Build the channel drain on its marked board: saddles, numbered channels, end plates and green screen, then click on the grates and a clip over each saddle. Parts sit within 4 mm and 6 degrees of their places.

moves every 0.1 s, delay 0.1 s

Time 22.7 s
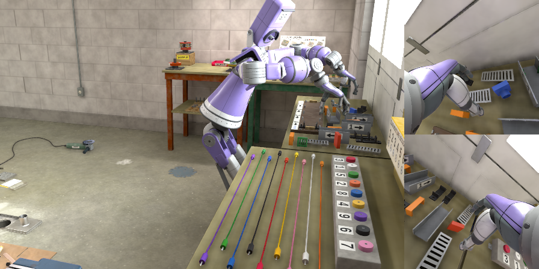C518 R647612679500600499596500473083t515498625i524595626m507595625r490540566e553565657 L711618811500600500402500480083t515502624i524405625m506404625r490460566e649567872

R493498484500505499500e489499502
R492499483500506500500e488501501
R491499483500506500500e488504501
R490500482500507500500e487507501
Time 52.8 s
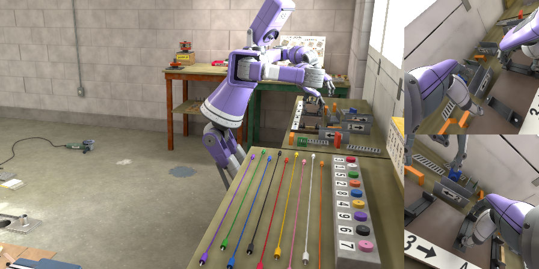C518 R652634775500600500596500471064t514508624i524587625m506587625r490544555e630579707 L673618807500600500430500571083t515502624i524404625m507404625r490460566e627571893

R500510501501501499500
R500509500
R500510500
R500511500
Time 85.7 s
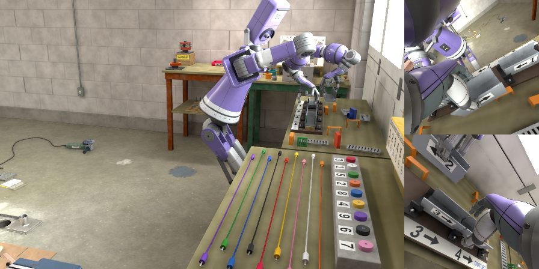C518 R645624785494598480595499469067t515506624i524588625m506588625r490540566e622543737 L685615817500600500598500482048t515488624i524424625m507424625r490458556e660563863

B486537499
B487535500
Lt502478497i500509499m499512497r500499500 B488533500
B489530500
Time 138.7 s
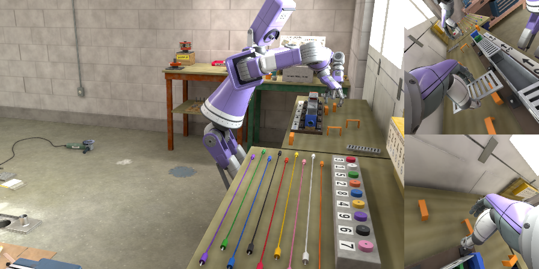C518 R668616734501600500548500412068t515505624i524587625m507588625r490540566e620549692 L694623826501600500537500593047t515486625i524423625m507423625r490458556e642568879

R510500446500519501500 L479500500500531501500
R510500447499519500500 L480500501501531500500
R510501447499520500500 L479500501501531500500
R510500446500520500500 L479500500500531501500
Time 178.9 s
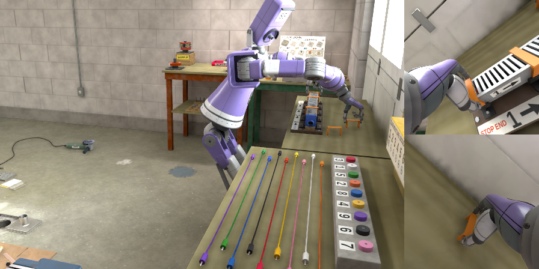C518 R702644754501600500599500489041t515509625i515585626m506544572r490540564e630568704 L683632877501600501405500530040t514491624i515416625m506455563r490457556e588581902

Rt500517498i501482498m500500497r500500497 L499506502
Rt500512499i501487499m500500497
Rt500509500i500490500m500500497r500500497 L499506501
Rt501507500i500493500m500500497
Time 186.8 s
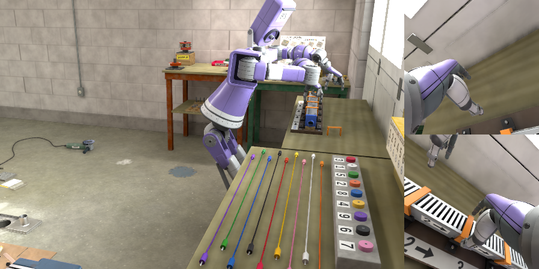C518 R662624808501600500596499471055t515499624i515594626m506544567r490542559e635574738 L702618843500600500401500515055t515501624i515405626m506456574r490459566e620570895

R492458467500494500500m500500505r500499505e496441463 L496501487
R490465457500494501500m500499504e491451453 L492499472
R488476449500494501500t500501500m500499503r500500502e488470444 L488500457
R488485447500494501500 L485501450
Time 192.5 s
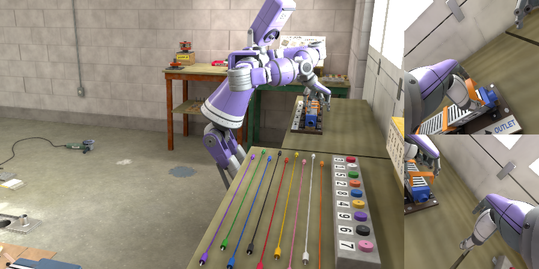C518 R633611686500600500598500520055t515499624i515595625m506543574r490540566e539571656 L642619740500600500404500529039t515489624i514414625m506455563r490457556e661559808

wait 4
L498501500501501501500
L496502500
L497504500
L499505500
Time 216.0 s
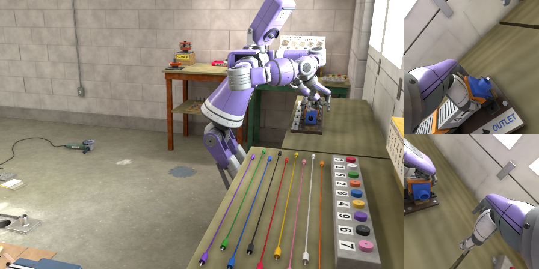C518 R633611686500600500598500520055t515499624i515595625m506543574r490540566e539571656 L641630740505599510406502534040t514490624i515415625m506455563r490457556e660566801

L499504497509498498500e494497482
L500505498507498498500t505465493e495498486
L500504500498498501500e502502503
L501504502488499504500t507464493e509506522
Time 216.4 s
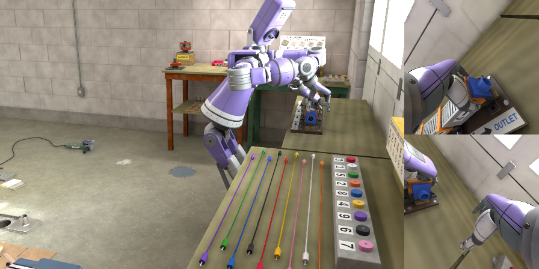C518 R633611686500600500598500520055t515499624i515595625m506543574r490540566e539571656 L641630740508598520405501532040t512490624i515415625m506455563r490457556e658565797

L502504504482500507500e512510535
L502504504481500507500e511512537
L501505504481500507500t508464493e509514538
L501506504481500507500e507516539
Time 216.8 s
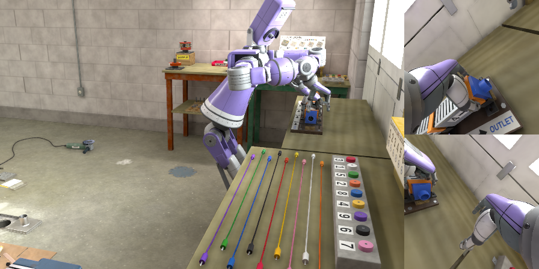C518 R633611686500600500598500520055t515499624i515595625m506543574r490540566e539571656 L641630740500600496405501531040t513490624i515415625m506455563r490457556e662568811

L501506504481500507500e505519540
L501506503482500506500e503521537
L500506502488500504500e501514524
hold
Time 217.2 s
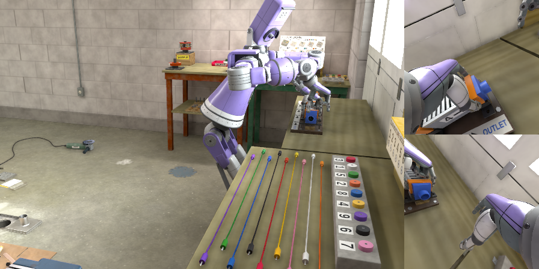C518 R633611686500600500598500520055t515499624i515595625m506543574r490540566e539571656 L641631741492596472405501531040t515490624i516415625m506455563r490457556e664574824

hold
hold
hold
hold
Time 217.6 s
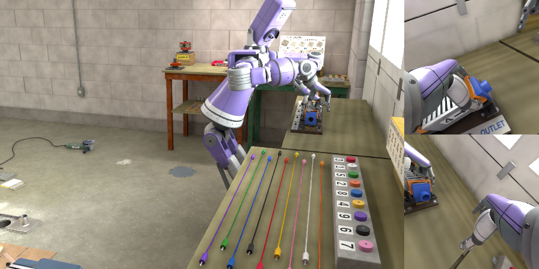C518 R633611686500600500598500520055t515499624i515595625m506543574r490540566e539571656 L641632741491595470405501531040t518490624i515415625m506455563r490457556e664575825

hold
hold
hold
hold
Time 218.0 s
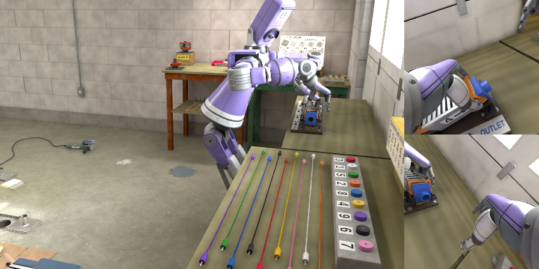C518 R633611686500600500598500520055t515499624i515595625m506543574r490540566e539571656 L641632741491595470405501531040t518490624i515415625m506455563r490457556e664575825

hold
hold
L500497500
L500492501
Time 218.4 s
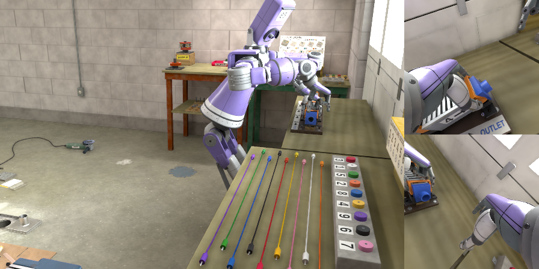C518 R633611686500600500598500520055t515499624i515595625m506543574r490540566e539571656 L641631741491595470405501531040t518490624i515415625m506455563r490457556e664574825

L500486503
L500480504
L500475504e500482507
L503473505t501464492e499479509
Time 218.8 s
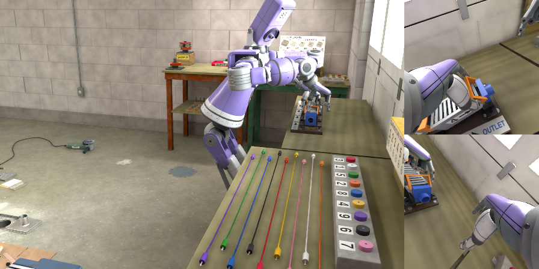C518 R633611686500600500598500520055t515499624i515595625m506543574r490540566e539571656 L641623742491595470405501531040t518490624i515415625m506455563r490457556e664570827

L514476510504500499500e499478517
L527483517507501498500e496482525
L540490523510501497500e494485530
L548496527512501496500e493487531
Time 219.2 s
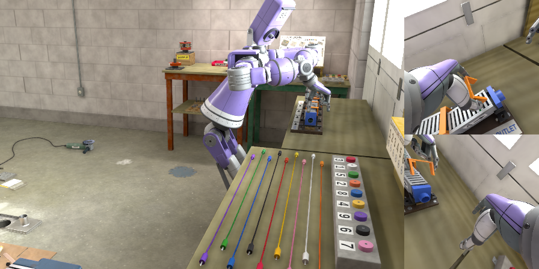C518 R633611686500600500598500520055t515499624i515595625m506543574r490540566e539570656 L651616749494597478405501532040t518490624i515415625m506455563r490457556e662562836

L549501528513501496500
L549501529513501496500
L548504529512501496500
L548509528512501496500
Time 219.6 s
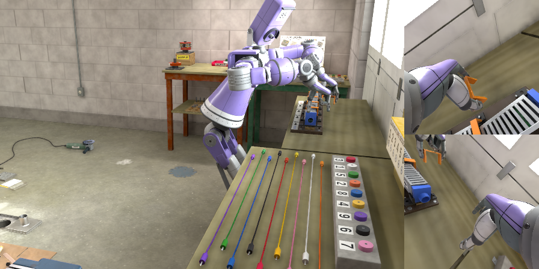C518 R633611686500600500598500520055t515499624i515595625m506543574r490540566e539571656 L672617762498600496406500534040t518490624i515415625m506455563r490457556e659560847

L547517527513500495500t500464492e498503508
L542526524513500495500e500504503
L533537518512501495500
L522544512511501495500
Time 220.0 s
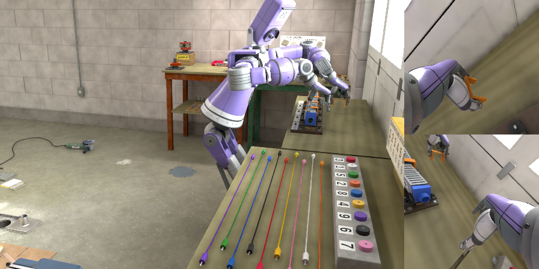C518 R633611686500600500598500520055t515499624i515595625m506543574r490540566e539570656 L689627772505599514406500534040t517490624i515415625m506455563r490457556e659562849

L512543507508501497500
L506534503
L501518500
L499507500
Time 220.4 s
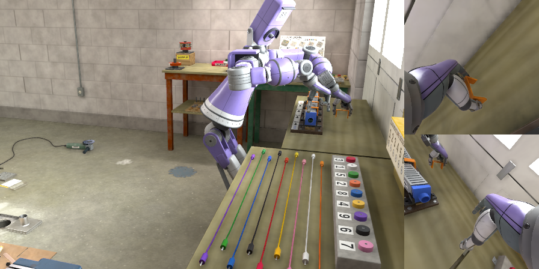C518 R633611686500600500598500520055t515499624i515595625m506543574r490540566e539570656 L693641775507597521406499535040t517490624i515415625m506455563r490457556e661570846

hold
hold
L500500499504498498500t502467493i503533494e503495489
L499501498508497496500t502470495i502529496
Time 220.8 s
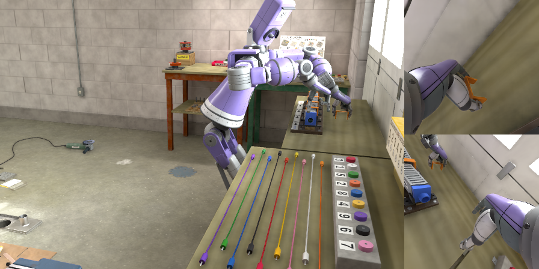C518 R633611686500600500598500520055t515499624i515595625m506543574r490540566e539571656 L693641775508597523406500534040t517490624i515415625m506455563r490457556e661569844

L499503497507498497500t502472496i502527497
L500506499t501474496i501525497
L500510501t501476497i502524497
L500512501t501477497i502523497
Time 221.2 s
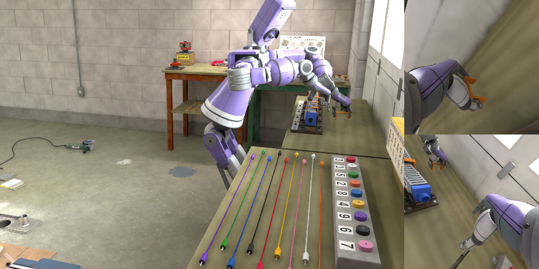C518 R633611686500600500598500520055t515499624i515595625m506543574r490540566e539571656 L693643774510595529405500533040t517490624i514414625m506455563r490457556e662570840

L500511500
L500509499t500477497i502522498
L500507500t500477497i502521498
L500505500t500478497
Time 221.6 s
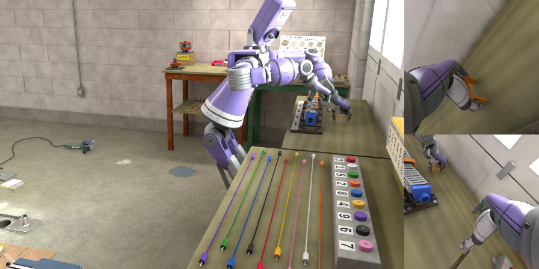C518 R633611686500600500598500520055t515499624i515595625m506543574r490540566e539571656 L693647774510595529405500533040t517491624i514415625m506455563r490457556e662572839

L500503500
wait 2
L500500500t500489500i501510500
L500499500t501500500i500501500
Lt500501500i500499500
Lt500501500i500498500
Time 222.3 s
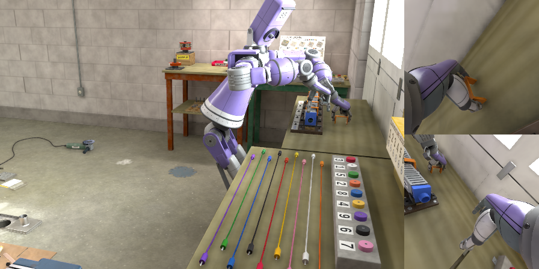C518 R633611686500600500598500520055t515499624i515595625m506543574r490540566e539571656 L693648774510595529405500533042t516492624i514414625m506455563r490457556e662573839

Lt500501500i500498500
Lt500502500i500498500
Lt499508500i500493500m500501504r500501504
L500498500t499512500i501490500m500501507r500501505
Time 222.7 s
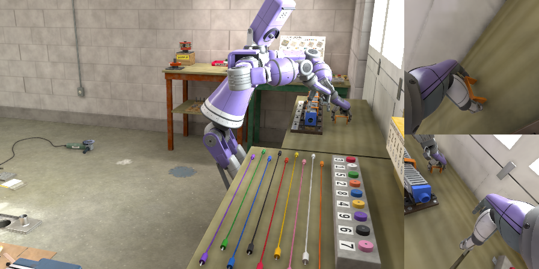C518 R633611686500600500598500520055t515499624i515595625m506543574r490540566e539571656 L693648774510595529405500533046t516494624i514411625m506455563r490457556e662573839

L500492500t499510500m500502507r500501505
L500485500m500500506r500501505
L500478500t500501500m500500505r500501505e499485503
L500472500499499500500
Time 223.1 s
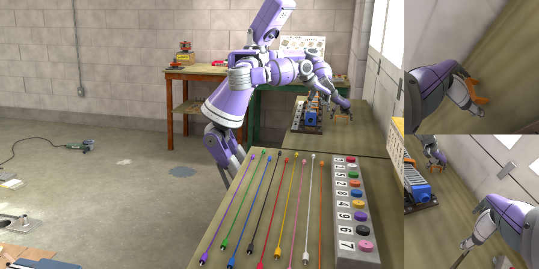C518 R633611686500600500598500520055t515499624i515595625m506543574r490540566e539571656 L693644774510595529406500533061t515505624i515401625m506457571r490459563e662569840

L497469497496499501500
L495467493493500503500
L493465491491501503500
L493465491491500503500e496485510
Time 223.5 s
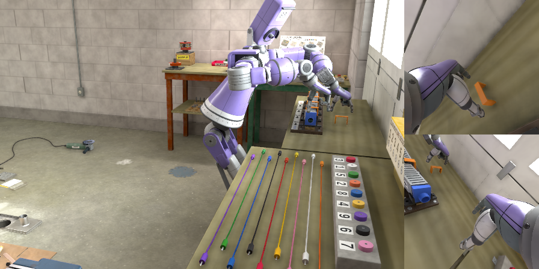C518 R633611686500600500598500520055t515499624i515595625m506543574r490540566e539571656 L691630772508597522405501532061t515505624i515401625m506457574r490459566e661563844

L493466491491500503500e496485509
L494468492491500503500e495485509
L496479495e497493506
Le499497501
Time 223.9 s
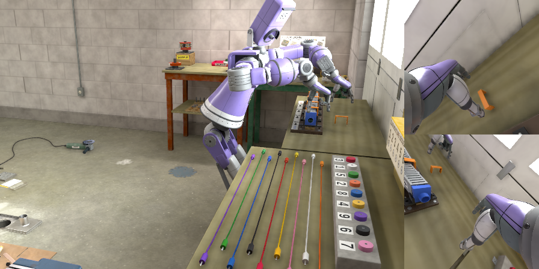C518 R633611686500600500598500520055t515499624i515595625m506543574r490540566e539571656 L688617768504599509405501532061t515505624i515401625m506457574r490459566e659558847

hold
hold
B499500500
B490502500
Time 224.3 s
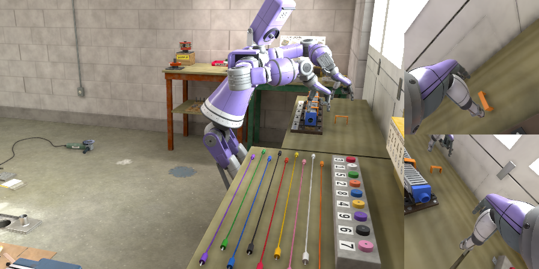C518 R633611686500600500598500520055t515499624i515595625m506543574r490540566e539571656 L688616768504599509405501532061t515505624i515401625m506457574r490459566e659558847

B476506500
B462510501
B455512501
L497498502 B459511501
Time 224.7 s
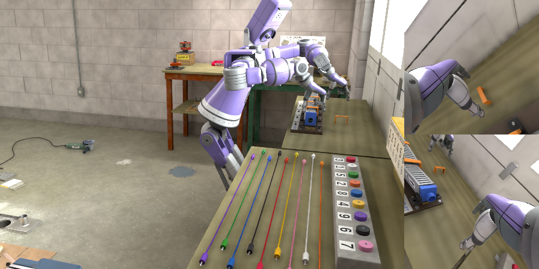C518 R624611692500600500598500520055t515499624i515595625m506543574r490540566e528571663 L679617774504599509405501532061t515505624i515401625m506457574r490459566e647558855

B473508500
hold
hold
hold
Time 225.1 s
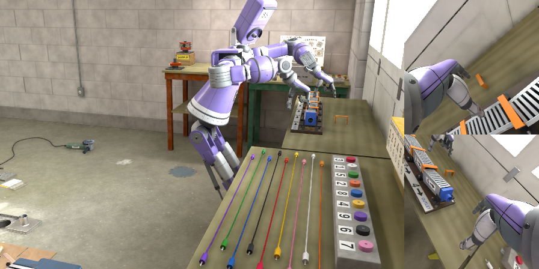C518 R614611698501600500598499520055t515499624i515595625m506543574r490540566e521571668 L670616780504599509405501532061t515505624i515401625m506457574r490459566e641558859

hold
hold
hold
hold
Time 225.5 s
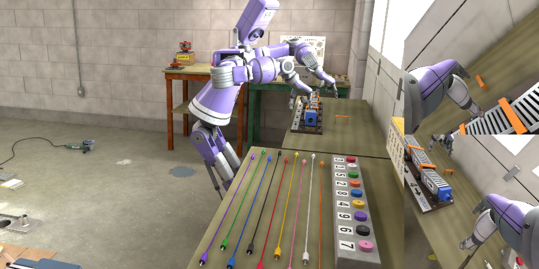C518 R615611697500600500598500520055t515499624i515595625m506543574r490540566e522571667 L670616780504599509405501532061t515505624i515401625m506457574r490459566e641558858

hold
Li501500500m500500502
Lt500502500i503497500m499498517
Lt500505499i506494499m498479540
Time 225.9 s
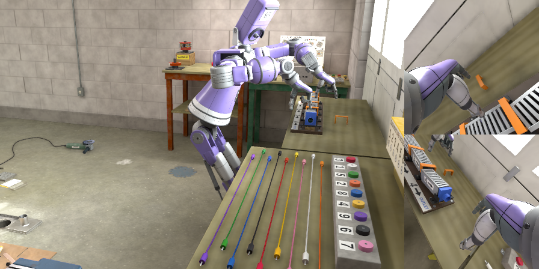C518 R615611697500600500598500520055t515499624i515595625m506543574r490540566e522571667 L671616779504599509405501532061t515505624i515401625m506457575r490459566e641558859

Lt500506499i507494499m499455546
Lt500505499i506496499m501445533
Lm502462513
Lm502476501
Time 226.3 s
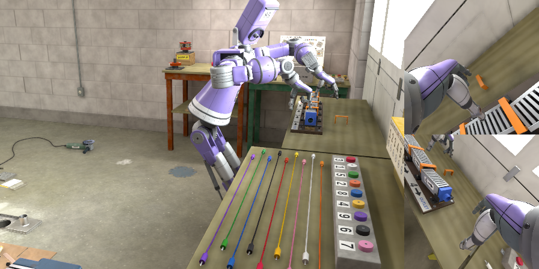C518 R615611697500600500598500520055t515499624i515595625m506543574r490540566e522571667 L671616779504599509405501532094t515512623i523395624m505409626r490459566e641558859

hold
hold
Rt500499500i501501500m500500502
Rt500496500i503505500m499502517
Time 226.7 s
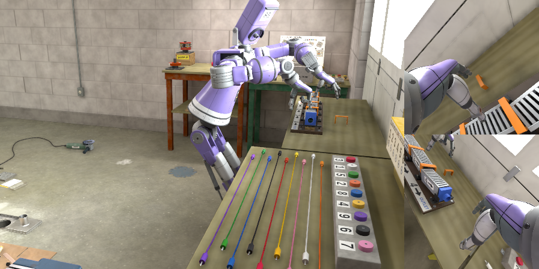C518 R615611697500600500598500520055t515499624i515595625m506543574r490540566e522571667 L671616779504599509405501532096t515512623i524394624m507394625r490459566e641558859

Rt500492500i506508500m499522541
Rt500490499i506509499m500545545
Ri506506499m501554533
hold
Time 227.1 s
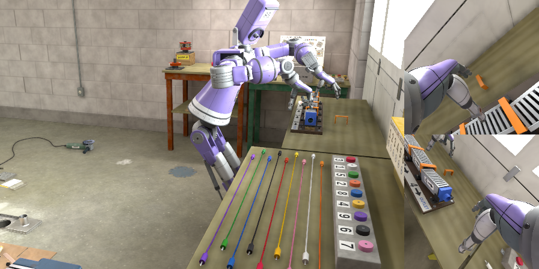C518 R615611697500600500598500520083t515490624i521604625m505573620r490540566e522571667 L671616779504599509405501532096t515512623i524394624m507394625r490459566e641558859

Rm501524502
Rm500511499
hold
Rm500502499
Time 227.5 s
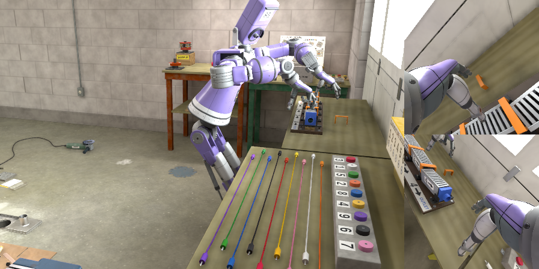C518 R615611697500600500598500520096t515488623i524606624m506605626r490540566e522571667 L671616779504599509405501532096t515512623i524394624m507394625r490459566e641558859

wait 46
Rm500498500
Ri497500500m499481499
Ri494500500m498456486
Ri493500499m499444462
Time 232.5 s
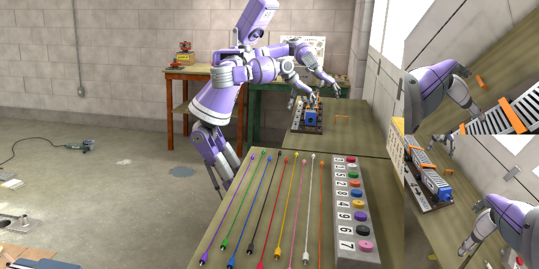C518 R615611697500600500598500520092t515488623i521605624m505585623r490540566e522571667 L671616779504599509405501532096t515512623i524394624m507394625r490459566e641558859

Ri494500500m501458456
Rm501481468
hold
Rm501499494
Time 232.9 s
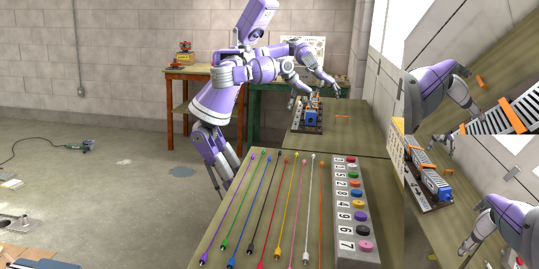C518 R615611697500600500598500520071t515488623i515605624m506543579r490540566e522571667 L671616779504599509405501532096t515512623i524394624m507394625r490459566e641558859

Rm501500495
hold
Rm500500498
hold
hold
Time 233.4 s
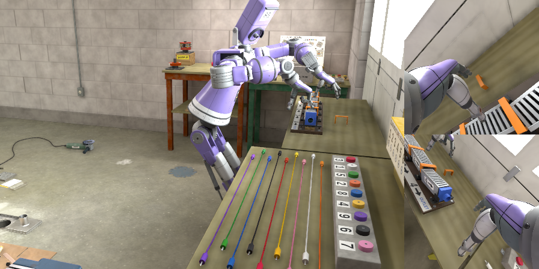C518 R615611697500600500598500520071t515488623i515605624m506543574r490540566e522571667 L671616779504599509405501532096t515512623i524394624m507394625r490459566e641558859

R507500512500504500500t500503501i500490502
R516500525500508500500t500509501i500489502
R524500537500512500500t500511501
R528500543500515500500t500512500i500495500
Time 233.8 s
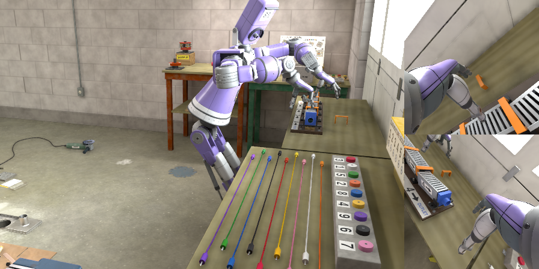C518 R621611706500600500599500510058t515496625i515595626m506543574r490540566e532570666 L671616779504599509405501532096t515512623i524394624m507394625r490459566e641558859

R530500547500517500500t500504500i500496500
R531501548501517500500t500504500i500496500e575495509
R531505548501517500500t500508501i500492501m500500499r500500499
R529510545500517500500t500502500i500499500m500501500r499500500
